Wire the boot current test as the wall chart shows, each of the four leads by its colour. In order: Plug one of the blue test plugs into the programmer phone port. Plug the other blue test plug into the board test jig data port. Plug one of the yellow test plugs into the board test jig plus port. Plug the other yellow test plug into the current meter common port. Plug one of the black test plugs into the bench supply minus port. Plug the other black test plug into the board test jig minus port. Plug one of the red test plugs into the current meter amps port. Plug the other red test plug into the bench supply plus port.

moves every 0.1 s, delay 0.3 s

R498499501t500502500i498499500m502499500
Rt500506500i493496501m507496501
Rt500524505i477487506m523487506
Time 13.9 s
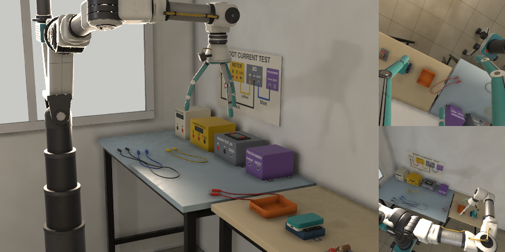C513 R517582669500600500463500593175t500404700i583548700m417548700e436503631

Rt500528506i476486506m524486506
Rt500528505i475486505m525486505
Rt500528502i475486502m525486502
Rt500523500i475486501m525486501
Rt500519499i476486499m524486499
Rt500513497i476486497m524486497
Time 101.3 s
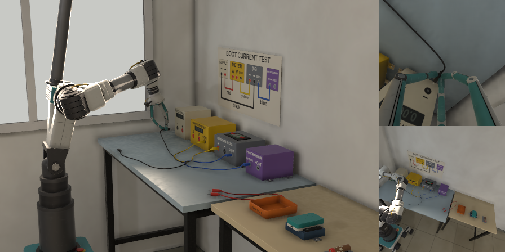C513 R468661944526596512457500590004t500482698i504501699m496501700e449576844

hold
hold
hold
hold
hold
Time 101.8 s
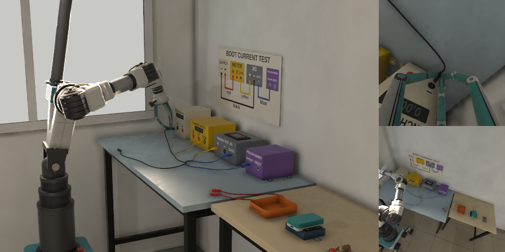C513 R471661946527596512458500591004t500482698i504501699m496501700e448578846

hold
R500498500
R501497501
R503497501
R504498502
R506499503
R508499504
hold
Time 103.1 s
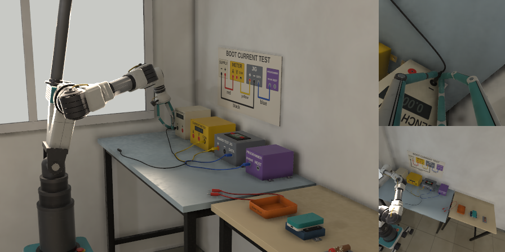C513 R474661947526596512458500591004t500483698i504501699m497501699e447579847

hold
hold
R502499501e498500501
R502499501e497500503
R502499501
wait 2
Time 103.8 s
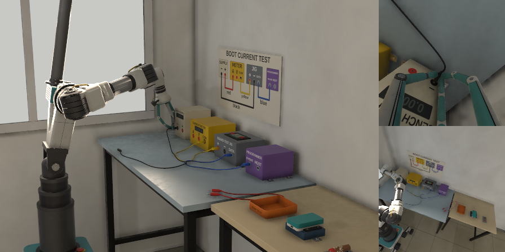C513 R474661947526596512458500591004t500483698i504501699m497500699e446579847

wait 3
Rt500508497i483492492m517492492
Rt500492499i501502500m497503500
hold
Rt500492499i500502500
Rt500495501m497503500
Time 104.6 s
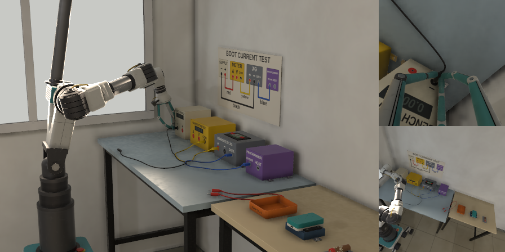C513 R474661948526596512458500591006t500481697i505501699m497501699e446578847

Rt500500501m496502501
Rt500502501m496502501
Rt500503500m495500501
Rm495499501
Rt500501500m496498500
Rm496497500
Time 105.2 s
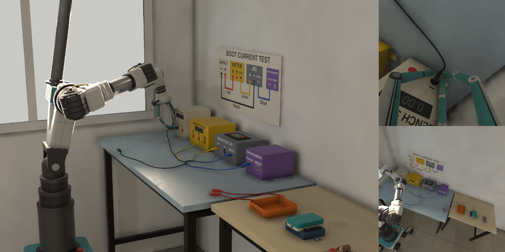C513 R475661948527595513457500590013t500475698i506503700m494504700e446578847

Rm497497500
Rm497497500
hold
R500499499500501500500m498499501
R496499497501501498500m498500501
R492500495502501496500m499501501
R488501493503501494500m500502501
R487502492503500494500t500499501m501501500
R490501493t500498501m501500499
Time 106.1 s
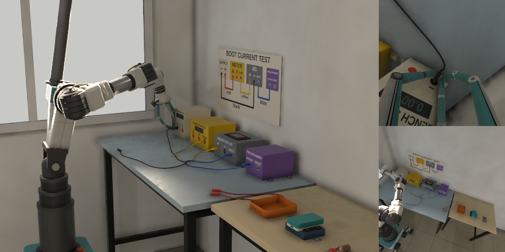C513 R474661947529595513458501591013t500476698i506503699m493502700e447577847

R494501495502500498500t500498501
R497499498501500499500t500499501m501500499
R498499499
hold
hold
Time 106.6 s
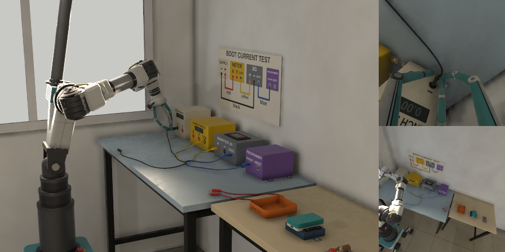C513 R471661946534593516458500591014t500474699i506503699m494503700e448575844

hold
Rt500505500i496498500m504498500
R499499499
Rt500505500
R499500498t500505500
Rt500505500i494497499m506497499
Rt500505500
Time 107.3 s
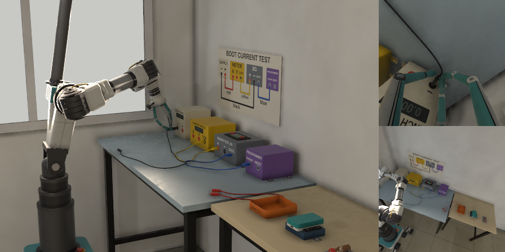C513 R471661945534593516458500591009t500479700i505502700m495502700e449574844

Rt500505500
Rt500502500
R501498501t500508497i487494494m513494494
R502498502t500512495i481490491m519491491
R504498503t500513496i480490491m519490491
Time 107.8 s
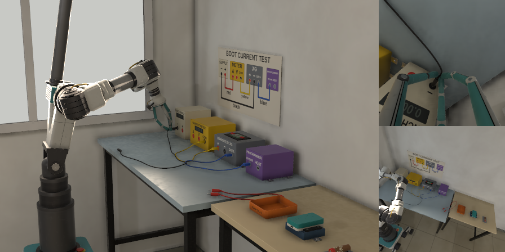C513 R471662945534593516458500591004t500484700i505501701m495501701e449574843

R505498503t500510497i482492492m516492493
Rt500512496i479491490m519490491
R505498502t500514495i476489489m521489490
Rt500516494i474488487m523488488
Rt500518494i472487486m526486487
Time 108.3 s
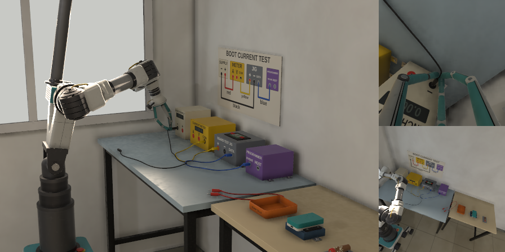C513 R471661946534593516458500591001t500486699i505500700m498500700e448575844

Rt500520493i469485484m528485485
hold
hold
R506498500
R507498500
R509498501
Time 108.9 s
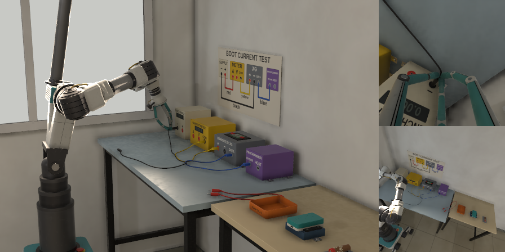C513 R471661946534593516458500591001t500487699i505500700m498500700e448575844

R509498502
R510498502
R510498502
R507498502
hold
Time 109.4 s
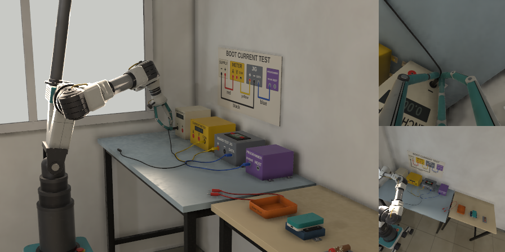C513 R472661946534593516458500591000t500487699i505500700m498500700e448576844

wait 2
R507498502
R507498503
R507497503
hold
R507498503
R507499503
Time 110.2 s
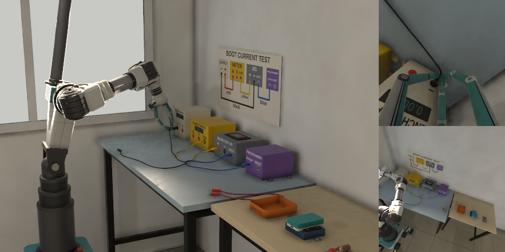C513 R473661946533593515458500591000t500487699i505499701m499500700e448576845

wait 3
R507497503
hold
R507497504
R506498505
R507499504
R507500503
hold
R508500501e500500502
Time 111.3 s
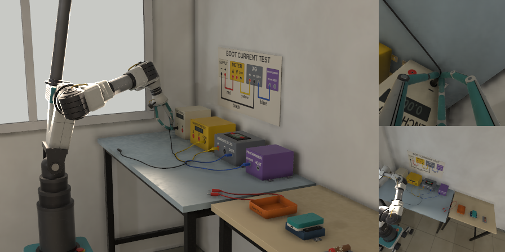C513 R473661947533593515458500591001t500486699i505499700m499500700e448577845

R508499501
R508498501
R508498502
R507498503
hold
hold
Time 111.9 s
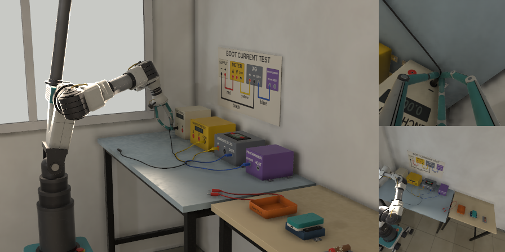C513 R473661946533593515458500591001t500486699i505499700m499500700e448576845

R501499500
R496499497
R495499497
R495499498
hold
Rt500513495i476490489m520489490
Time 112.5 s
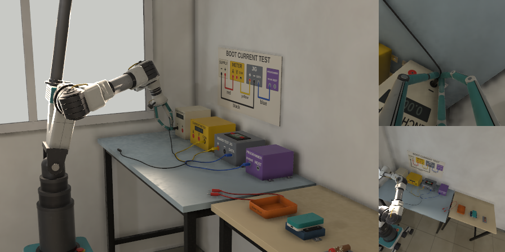C513 R473661946534593516458500591001t500486699i505499700m498500700e448575844

R497499499t500511496i479492491m518491491
Rt500514495i476490489m521489490
Rt500509496i480492490m518491491
Rt500494499i501504499m497503499
Rt500495498
Rt500494499
Rt500490501
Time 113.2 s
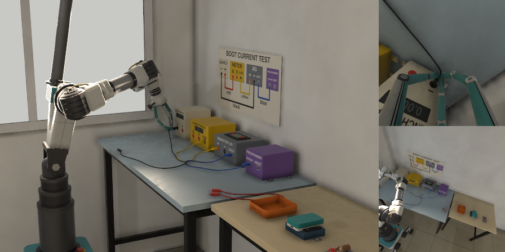C513 R472661946534593516458500591002t500486698i504500700m496501700e449575844

Rt500492502
Rt500495502m501500500
hold
Rt500500501
hold
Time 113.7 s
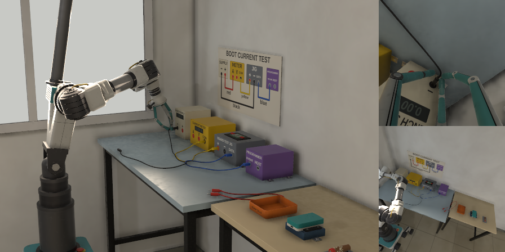C513 R472661946534593516458500591014t500473699i506503700m494503699e448575844

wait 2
R497492498
R493485496
R487475488500495500500
R482470478500489501500e514474474
R477471464500478502500e526470455
R474476451500469503500e535473439
R471481441499461503500e540480426
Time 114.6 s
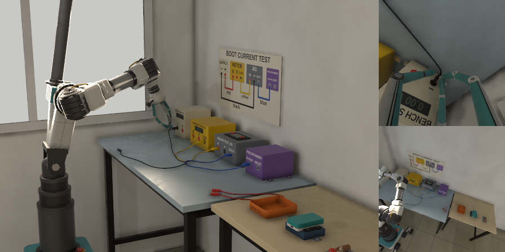C513 R470657944534593516456500590014t500473700i506503700m494503699e449572843

R471485435499457503500e539487422
R470489433499454504500e536496421
R469493434498453504500e531502424
R470499435498453504500
R469504435497453503500
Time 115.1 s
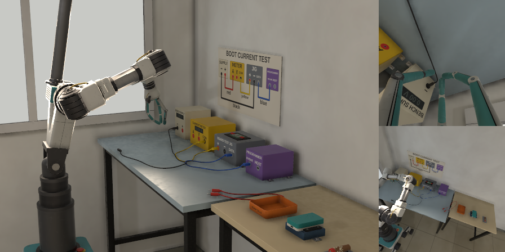C513 R458649923519594530418498558014t500473700i506503700m494503699e464561814

R469511436497453503500
R470514437496454502500
R471516440496455502500e512521453
R472515443496457502500e508519462
R476513454497464502500e506515469
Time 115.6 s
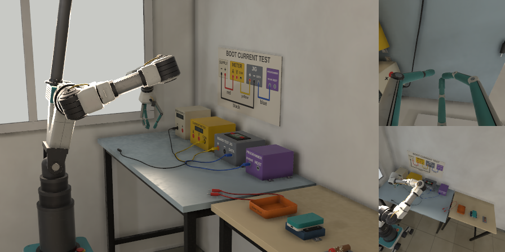C513 R446650900498595532400496505014t500473700i506503700m494503699e471564792

R481510465498473501500
R488506480498483500500
hold
R497500497499497500500
hold
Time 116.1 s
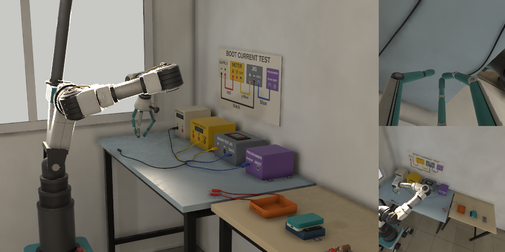C513 R435656880482595523411494455014t500473700i506503700m494503699e475571776

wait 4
R498500501
hold
hold
hold
B499500500
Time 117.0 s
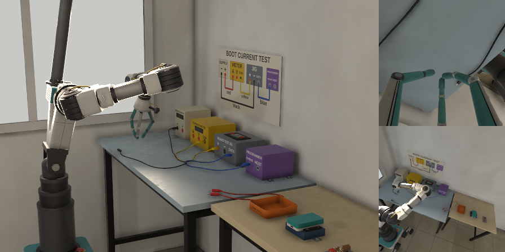C513 R435656879481596522412493453014t500473700i506503700m494503699e475572776

B490500500
B475500500
B460500499
B452499499
B453499499
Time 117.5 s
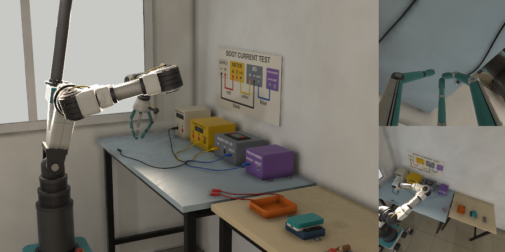C513 R431656878480596522412493453014t500473700i506503700m494503699e471572775

R500500501 B462499500
B479500500
hold
hold
hold
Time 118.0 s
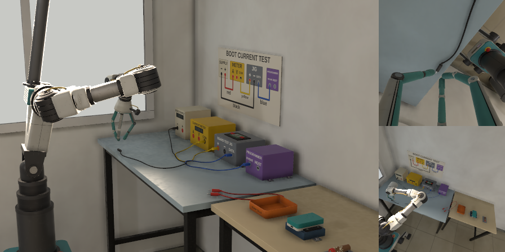C513 R412656869481596522412494453014t500473700i506503700m494503699e452572767

hold
hold
hold
R498512502
R497524504
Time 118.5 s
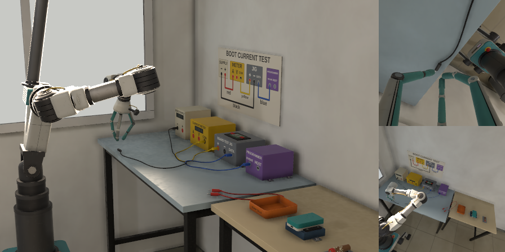C513 R412656870481596522412493453014t500473700i506503700m494503699e452572767

R496536504499499500500
R497539504e505522509
R498532502e504518505
R498522501e502511503
R499512501
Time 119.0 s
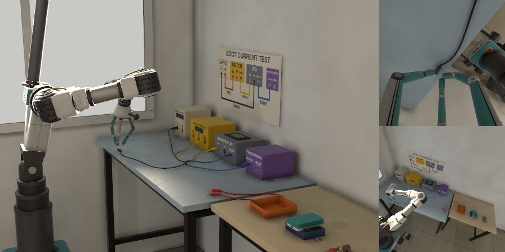C513 R412665871480596521412493453014t500473700i506503700m494503699e454577770

hold
hold
R498502500t500498501
Rt500497501
Rt500495502
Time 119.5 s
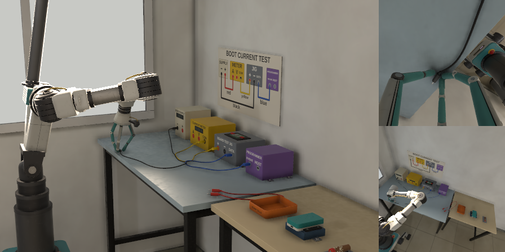C513 R412670871481596522412493452013t500475699i506503700m494503699e454579771

Rt500502500i497498500m502499500
Rt500504500m504498500
Rt500505500
hold
Rt500504500
Rt500504500
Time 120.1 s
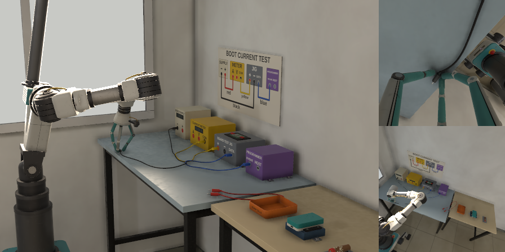C513 R412670871481596522412494452011t500476699i504502700m494503700e454579771

Rt500504500
Rt500504499i493496497m508496497
Rt500512496i482490491m519490491
Rt500520492i472484485m529484484
Rt500522492i470484484m531484483
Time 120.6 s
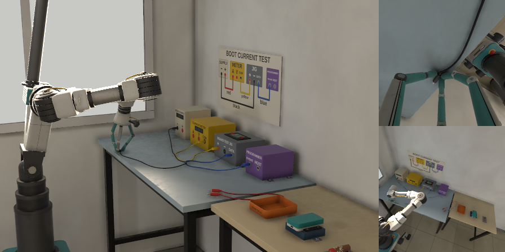C513 R412670871481596522412494452008t500480699i504502700m495502700e454579771

Ri471484484
R498497500t500520493
R498493500
R499482500
R502470499500501500500t500513496i479489490m522489489
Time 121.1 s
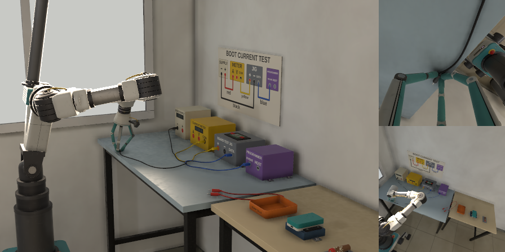C513 R412671871481596522412493452004t500483698i503501699m496501700e454579771

R510461494500506500500
R522459487500512500500
R539463478500520499500e493480454
R553469469500527499500
R564474464501532498500
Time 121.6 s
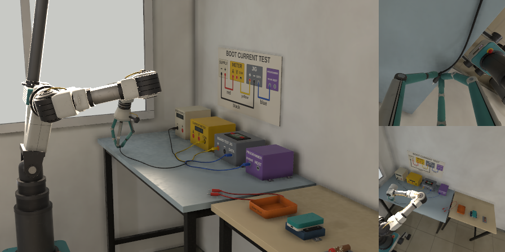C513 R413664870481596522412493454004t500483698i503501699m496501700e453576769

R569477461500535498500t500514496i478488489m523488488
R571479460500537498500t500516495i475486487m526486486e486496445
R572480460500537498500t500519494i472484485m529485484e485496451
R571484461500537498500t500520493i471484484m530484483e486498458
R571488462499536498500e488501466
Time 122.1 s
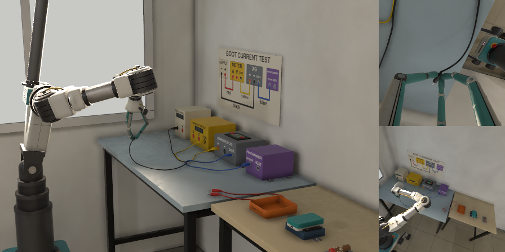C513 R436651858492596528401495491004t500483698i503501699m496501700e449570745

R570496463499536498500t500513496i479489489m522489489e490505471
R569502463499535498500i479489490e493506478
R568507463499535498500e496507483
R568508464499535498500
R568509464498535498500
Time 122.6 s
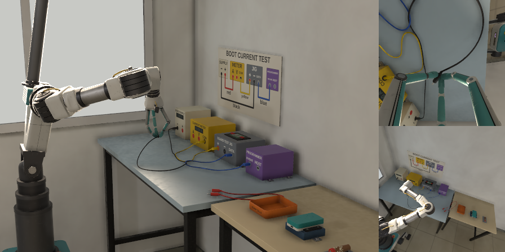C513 R465646843508596528408496539004t500483698i503501699m496501700e444570731

R568510465498535498500
R565513468498532498500
R560516475499528498500e506507509
R551521485499520498500t500515495i476487488m525487487
R541525495499513498500t500513496i479488489m522489489
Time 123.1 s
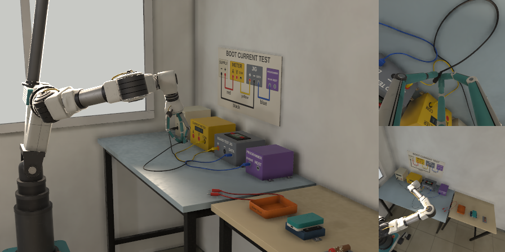C513 R490650829519596521432498573004t500483698i503501699m496501700e443573729

R529523502
R519519505500503499500
R510510504
hold
hold
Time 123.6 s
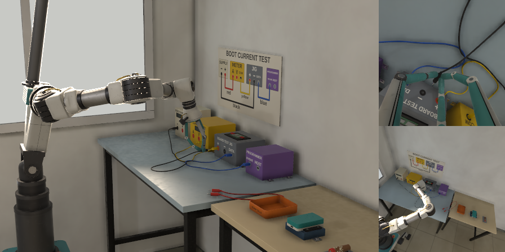C513 R511659823525596513455500589004t500483698i503501699m496501700e447577735

R499499501500500499500
hold
hold
R506499504500500501500
R514498508499501502500
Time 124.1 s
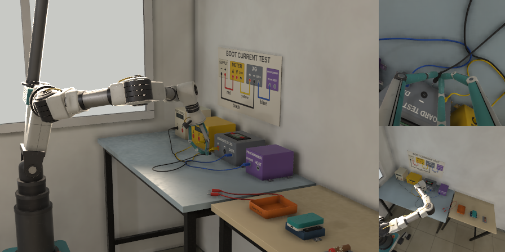C513 R514661823526596513455500589004t500483698i503501699m496501700e448578736

R523498512
R528498515498501502500
R525498513
R520498510499500501500e507502525
R511498507
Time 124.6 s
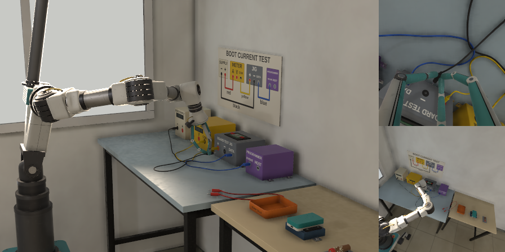C513 R518661826524596512456500590004t500483698i503501699m496501700e450578742

hold
hold
hold
hold
hold
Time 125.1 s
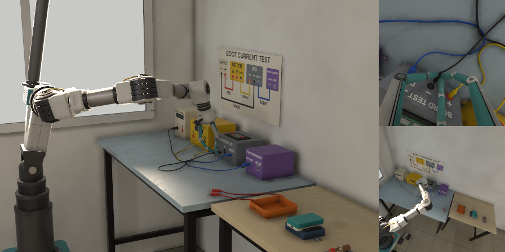C513 R525661829523597511456500590004t500483698i503501699m496501700e451578748

hold
R499498500
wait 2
R500498500
R502498500
R503498501
R504498502
R506498504
R507498505
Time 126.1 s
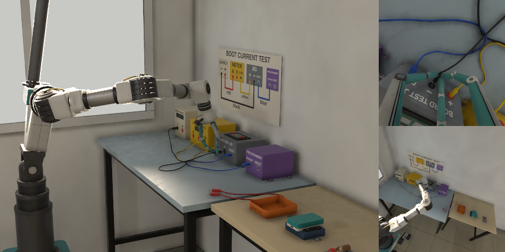C513 R525661828523597511456500590004t500483698i503501699m496501700e452578748

hold
R504498503t500514495i477488488m523488488
Rt500517495i474486487m526486487
Rt500519494i472485485m528485485
R500499501t500520493i470484483m530484483
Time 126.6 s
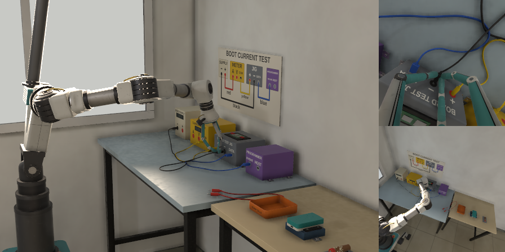C513 R527661829523597511456500590004t500483698i504501699m496501699e452579751

hold
Rt500491500i502502500m498502500
Rt500492500
Rt500492500
Rt500494501
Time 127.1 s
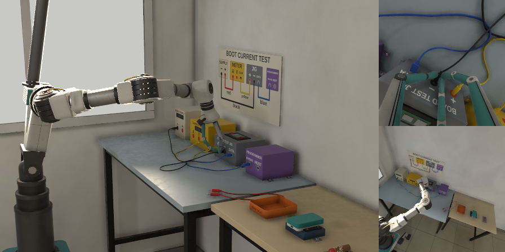C513 R528661830523597511456500590005t500482698i504501699m497501699e452579751

Rt500499500m498502500
Rt500501500m498502500
Rt500503500m497503500
hold
Rm496502501
Rm496501502
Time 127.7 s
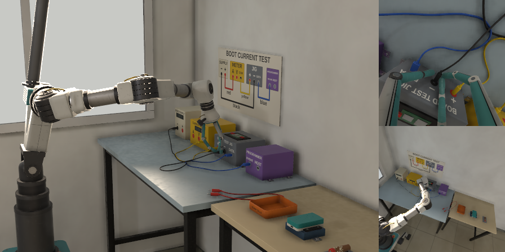C513 R528661830523597511456500590013t500475698i507503700m495504699e452579751

Rm496499502
Rm496498502
Rm497497501
Rm498496500
Rm499496499
R499499500m500497498
R496500498501501497500m501499498
R491501496503502494500m500500498
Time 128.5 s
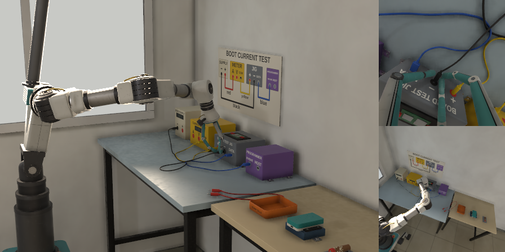C513 R528661830523597511456500590012t500476698i506503699m494502700e452579751

R487502494504503492500m500502499
R486501493505503491500m501504500
R489501495m501505502e495501480
Rm501503502
Rt500499501m501499501
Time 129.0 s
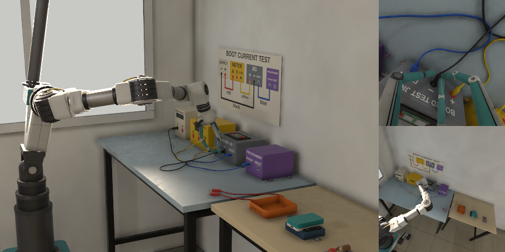C513 R526661828531594514458500591013t500476698i506503699m494503698e451579744

Rt500498501
Rm500497499
hold
Rm501498499
Rt500504501i497498501m505497500
hold
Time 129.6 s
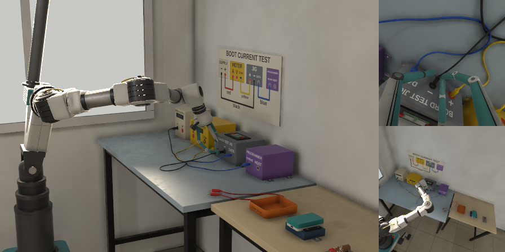C513 R525662828534593515459500591014t500474699i505503699m494504700e450579741

Rt500504500i496497500m505497500
R498499500500499499500t500506500i494496499m507497499
Rt500506500i494497499
Rt500505500
Rt500506500m506498498
